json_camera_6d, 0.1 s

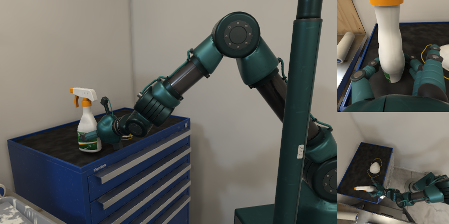R -272 80 916, -77 21 60, 56 -21 80, 45, tips 0 -36 144, 35 87 141, 12 26 146, -12 28 146, -35 78 145. Camera 474, -1 -97 -25
{"arm": {"position": [-0.272, 0.080, 0.916], "rotation": [-0.294, -0.955, -0.042, 0.560, -0.208, 0.802], "gripper": 0.045, "thumb": [0.000, -0.036, 0.144], "index": [0.035, 0.087, 0.141], "middle": [0.012, 0.026, 0.146], "ring": [-0.012, 0.028, 0.146], "little": [-0.035, 0.078, 0.145]}}

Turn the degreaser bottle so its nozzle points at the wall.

{"arm": {"position": [-0.273, 0.084, 0.915], "rotation": [-0.254, -0.967, 0.001, 0.692, -0.181, 0.699], "gripper": 0.031, "thumb": [0.000, -0.006, 0.134], "index": [0.035, 0.089, 0.140], "middle": [0.012, 0.002, 0.138], "ring": [-0.012, 0.003, 0.138], "little": [-0.035, 0.079, 0.145]}}
